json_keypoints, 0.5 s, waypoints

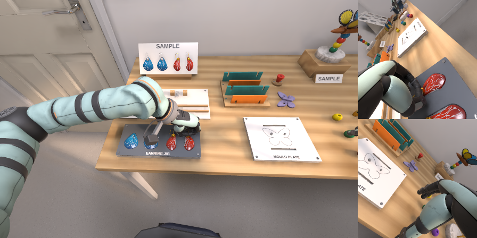R 417 -373 92, 0 0 -100, 100 0 0, 81, tips 13 -10 103, 18 89 104, 3 90 105. L 451 35 22, 1 -1 -100, -34 94 -1, 0, tips 14 -34 89, 16 -42 90, 6 -37 56. Base. Head 9 38. Camera 219 12 427, 58 12 -81, 14 -99 -4
{"right": {"points": [417.0, -373.2, 212.0, 366.8, -373.1, 91.9, 467.4, -373.2, 92.0], "thumb": [12.6, -10.3, 103.3], "index": [17.8, 89.0, 104.3], "middle": [3.4, 89.6, 105.3]}, "left": {"points": [449.9, 35.2, 142.3, 447.2, 44.0, 22.2, 453.9, 25.2, 22.3], "thumb": [14.5, -34.1, 88.8], "index": [16.4, -41.9, 89.7], "middle": [5.6, -36.8, 56.3]}, "base": [0.0, 0.0, 0.000], "head": [0.151, 0.661]}

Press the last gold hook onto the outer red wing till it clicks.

{"right": {"points": [419.1, -373.6, 211.5, 368.9, -373.4, 91.4, 469.5, -373.5, 91.5]}, "left": {"points": [456.7, 36.9, 155.1, 452.6, 48.3, 35.1, 461.4, 25.8, 35.1], "thumb": [14.4, -25.7, 90.9], "index": [14.4, -53.3, 91.7], "middle": [5.7, -36.8, 61.5]}, "base": [0.0, -0.1, 0.000], "head": [0.150, 0.661]}
